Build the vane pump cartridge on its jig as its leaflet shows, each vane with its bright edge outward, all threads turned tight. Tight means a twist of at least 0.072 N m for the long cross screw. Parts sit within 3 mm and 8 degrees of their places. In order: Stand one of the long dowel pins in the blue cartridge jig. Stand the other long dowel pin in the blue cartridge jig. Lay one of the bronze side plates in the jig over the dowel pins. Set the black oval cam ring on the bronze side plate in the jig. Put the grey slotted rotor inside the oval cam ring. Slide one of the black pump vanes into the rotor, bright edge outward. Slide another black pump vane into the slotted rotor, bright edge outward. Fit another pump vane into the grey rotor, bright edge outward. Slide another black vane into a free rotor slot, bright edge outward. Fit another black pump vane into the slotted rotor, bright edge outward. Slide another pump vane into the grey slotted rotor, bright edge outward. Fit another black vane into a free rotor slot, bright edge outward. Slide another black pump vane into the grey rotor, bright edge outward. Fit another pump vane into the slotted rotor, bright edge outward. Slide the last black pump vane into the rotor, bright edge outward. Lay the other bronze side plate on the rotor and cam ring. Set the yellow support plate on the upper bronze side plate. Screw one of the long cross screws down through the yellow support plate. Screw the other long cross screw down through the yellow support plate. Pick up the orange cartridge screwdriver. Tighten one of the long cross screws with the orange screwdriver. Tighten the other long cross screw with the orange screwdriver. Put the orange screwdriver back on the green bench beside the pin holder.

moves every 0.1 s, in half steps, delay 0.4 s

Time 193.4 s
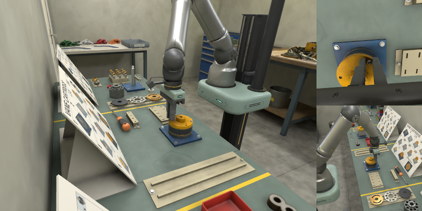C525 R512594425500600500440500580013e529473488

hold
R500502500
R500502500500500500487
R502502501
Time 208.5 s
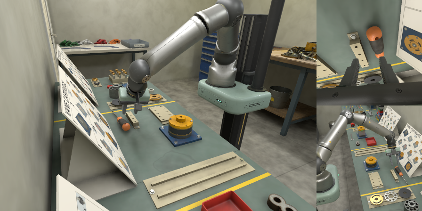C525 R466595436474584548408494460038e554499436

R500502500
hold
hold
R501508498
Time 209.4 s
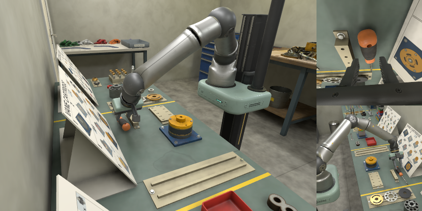C525 R462601437471581551413500451038e551506434

R500514500
R500508500
hold
hold
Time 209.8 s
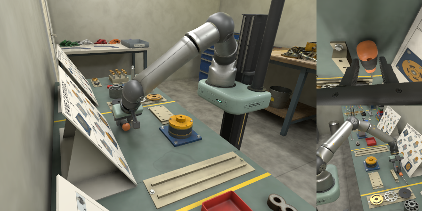C525 R462607437472581552412500452038e550510433

R500500500500500500462
hold
hold
hold
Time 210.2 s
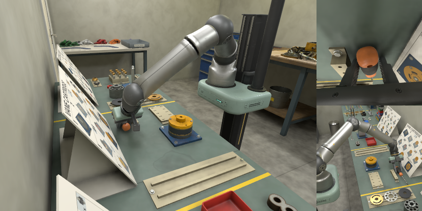C525 R462609437472581551412500452038e550511432

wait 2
R500486500
R503470500500498497500
R511450498498496489500
R524436495498492479500
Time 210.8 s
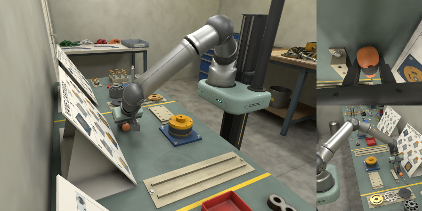C525 R462609437472581551412500452032e550511432

R540424493496484462500
R556418489494476448500
R565416486488470439500
R572414484485466434500
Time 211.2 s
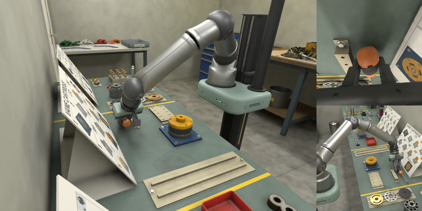C525 R464601436475583550414505450032e550502436

R575412483481466431500
R576410485476466432500
R576410485470466433500
R575410483468466436500
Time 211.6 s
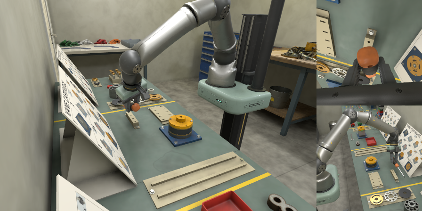C525 R477583434502591541434531432032e546486450

R574418481464468438500
R575426483460470440500
R565444486461474446500e486494522
R555462486465480454500
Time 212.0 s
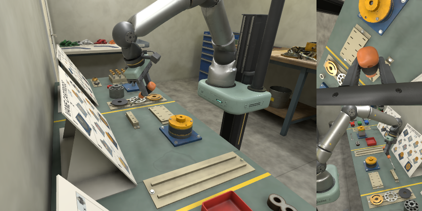C525 R494563430538588527474538412032e541478462

R541482488474486465500
R526492495481492478500
R514498498491496488500
hold
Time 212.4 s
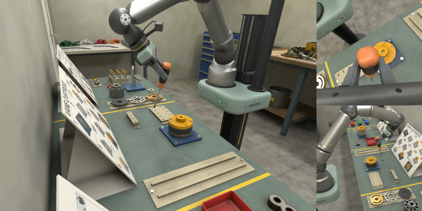C525 R510547426570570513508510401032e538476468

hold
hold
R499512502500496500500
R499524502500492500500
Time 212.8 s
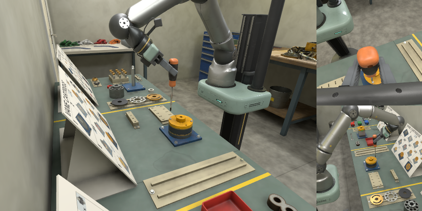C525 R514546425577563510513500401032e537477469

R498530499500494500500
R500530500
R500524500
R500516500
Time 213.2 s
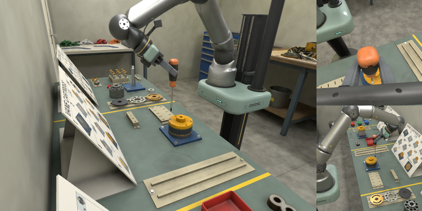C525 R514549425577563512516500401032e536478468

R500512500
R500508500
R500504500
hold
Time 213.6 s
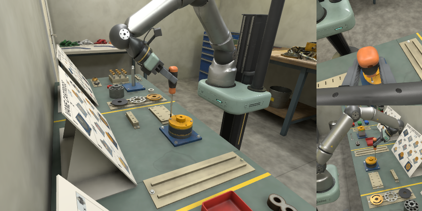C525 R514554425576563513517500401032e535480466

hold
R500504500500514500500
R501504498500528500500
R501504498500534500500
R500504497502534501500
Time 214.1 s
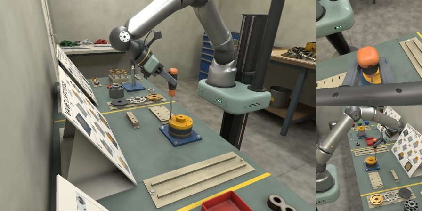C525 R514555425577563513517500401032e535480466

R500504497502536501500
R500504497500536500500
R500504497500536500500
R500504497502536501500
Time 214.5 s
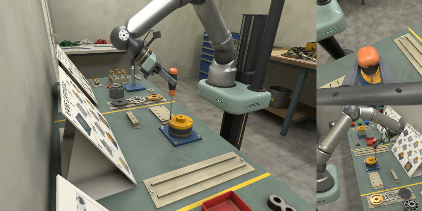C525 R514555425578563498497500400032e536476471

R500504497502536501500
R497504498500536500500
R497504498500536500500
R500504497502534501500
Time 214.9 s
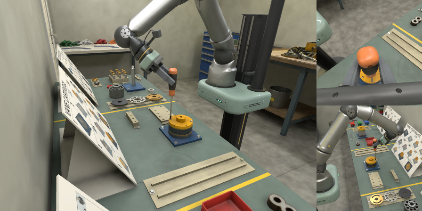C525 R514555424574563478471500404032e539471476

R500500497502522501500
R498494499
R498478499
R499462502
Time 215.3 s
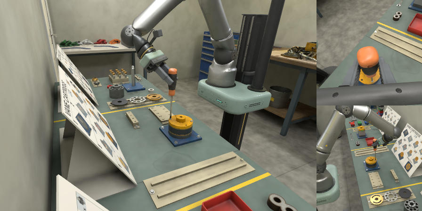C525 R513555424566563459448500415032e543467480

R499446502
R498464503
R498484499
hold
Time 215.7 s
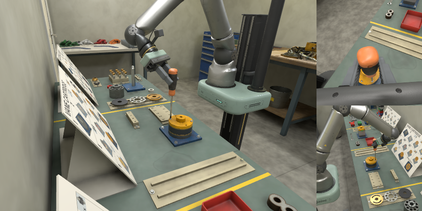C525 R514554423564563456443501418033e545465482

hold
hold
R500500500
R501500498500498500500
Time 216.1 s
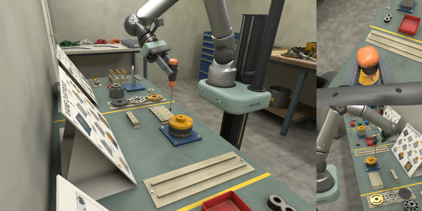C525 R513546424563564455442500418032e547463484

R506500499502490504500
R516500499502480507500
R527502498503468510500
R532502497503454512500
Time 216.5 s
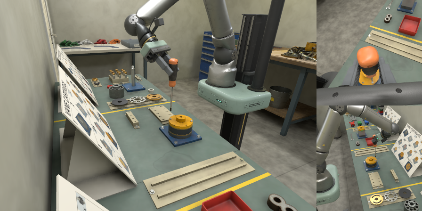C525 R513547424563563456443500418032e546463483

R540502497504444511500
R544502495505438506500
R545500496504436501500e503520455
R542498497504438495500
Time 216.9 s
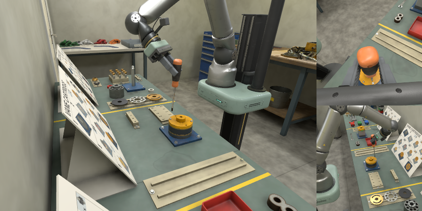C525 R519547423567569473464499407032e547464480

R540498497503444490500
R532498497502452487500
R524498498502466487500
R516498499502478491500
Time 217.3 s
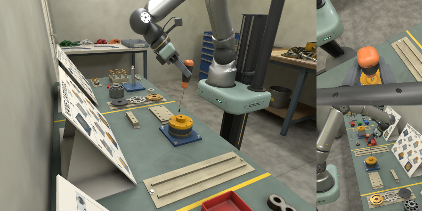C525 R528547422570570510512502401032e548468472

R507498500501490496500
R503500500
hold
hold
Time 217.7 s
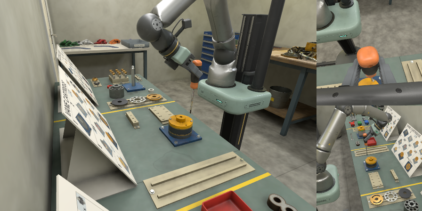C525 R534546421571564531539501408032e547472466

R500512500500506500500
R502524501500510500500
R502530501500508500500
R500530500
R498524499
